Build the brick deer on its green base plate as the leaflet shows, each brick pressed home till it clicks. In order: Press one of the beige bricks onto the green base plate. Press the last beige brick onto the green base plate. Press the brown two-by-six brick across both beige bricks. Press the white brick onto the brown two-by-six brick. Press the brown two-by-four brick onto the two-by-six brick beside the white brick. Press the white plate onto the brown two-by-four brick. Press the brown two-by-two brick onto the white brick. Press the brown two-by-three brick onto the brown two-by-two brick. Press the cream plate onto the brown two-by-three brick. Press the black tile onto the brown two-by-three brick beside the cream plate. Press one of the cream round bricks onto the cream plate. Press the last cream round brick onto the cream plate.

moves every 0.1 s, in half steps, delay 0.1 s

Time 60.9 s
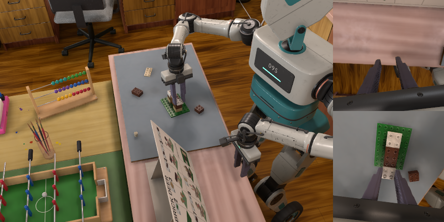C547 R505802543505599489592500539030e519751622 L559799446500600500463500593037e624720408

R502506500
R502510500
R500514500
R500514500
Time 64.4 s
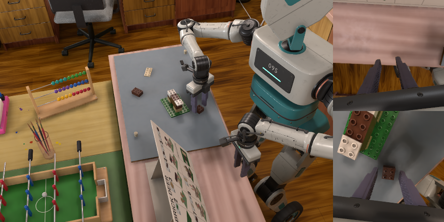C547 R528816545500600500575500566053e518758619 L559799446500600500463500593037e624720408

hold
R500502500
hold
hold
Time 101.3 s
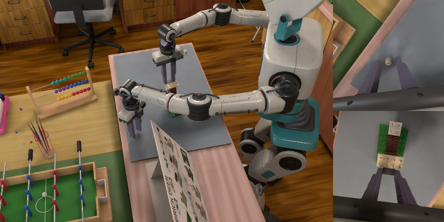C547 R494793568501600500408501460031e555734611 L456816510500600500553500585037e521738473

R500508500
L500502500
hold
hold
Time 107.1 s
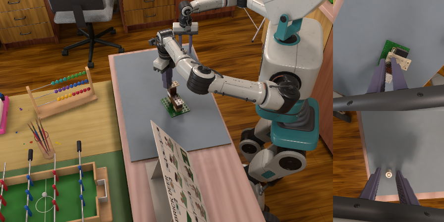C547 R518818653500600500400500504038e592746666 L493791557500600500559500581014e523720489

hold
L500504500
L500506500
L500508500
hold
L500506500
L500502500
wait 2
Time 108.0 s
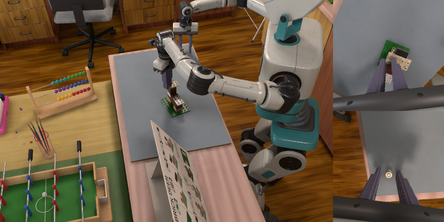C547 R518818653500600500400500504038e592746666 L493791557500600500559500581014e523720488

R500500500500500500462 L500502500500500500515
hold
L500500500
hold
hold
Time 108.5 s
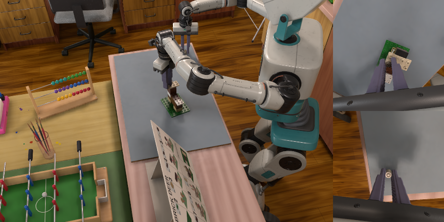C547 R518818653500600500400500504014e592746666 L493791557500600500559500581025e523720488

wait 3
L500498500
L500484500
R498498499 L503470492
R497486490 L519466469
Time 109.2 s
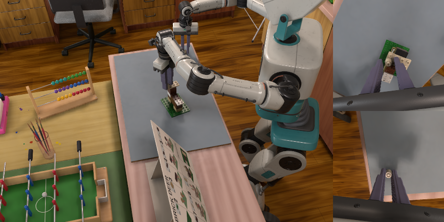C547 R518818653500600500400500504014e592746666 L493790557500600500559500581029e523720488

R496470476 L535470443e508472435
R491460450 L544474425
R489460424501502498500 L549482419
R487462408 L549488416
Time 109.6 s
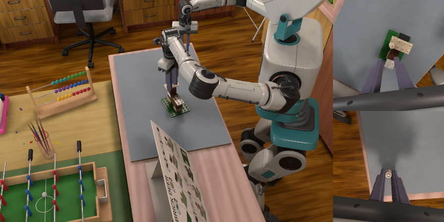C547 R517812647500600499400500504014e590744665 L499783547500600500559500581029e525715475

R486464402500502500500 L550490415498500499500
R486466399 L552490416
R484466398500502500500 L550492417e536498419
R484468398498504499500 L545494424
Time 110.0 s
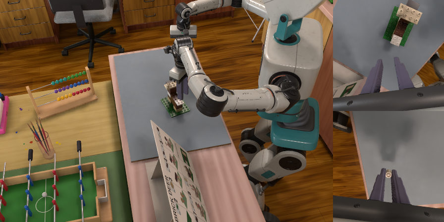C547 R513804626500600500400500506014e581741658 L510780528499600501559500581029e530714455

R484466398 L540500434
R484466401499502502500 L529506454
R483468399 L518510471
R483468399500502500500 L508508486
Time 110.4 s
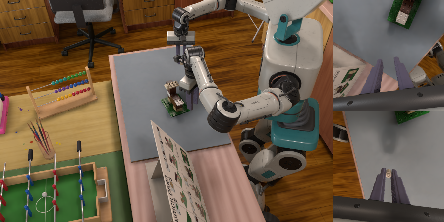C547 R510797603500600500400500508014e571738647 L519780514499600501559500581029e537716441

R484468401500504500500
R484468398
R486468399499502502500
R485476406
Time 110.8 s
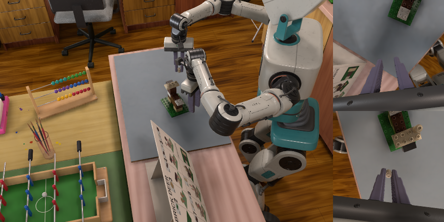C547 R506790581500600500400500510014e561733631 L520781513500600500559500581029e538717440

R485484419500502500500
R491502447
R496518473
R499516492
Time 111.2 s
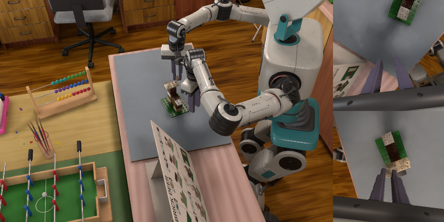C547 R504786563501600501401500511014e556731616 L520781512500600500559500581029e538717440

hold
hold
hold
R499506502
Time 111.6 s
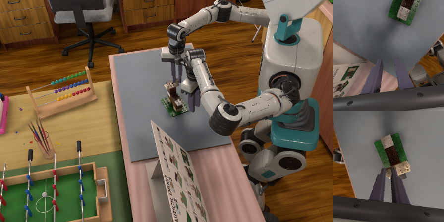C547 R504788562500600500401500511014e556732615 L520781513500600500559500581029e538717440

R498510499
R498508499
R500504497
R500502500
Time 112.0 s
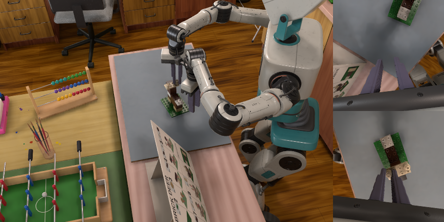C547 R504790562500600500401500511014e556733615 L520781513500600500559500581029e538717440

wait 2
R499502502
R499504502
R500506500
R500506500
hold
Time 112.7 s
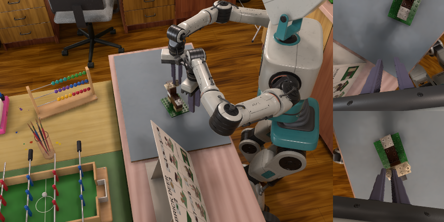C547 R504790562500600500401500511014e556733615 L520781513500600500559500581029e538717440

hold
R500506500
R500508500
R500508500
hold
R500506500
R500504500
R500502500
hold
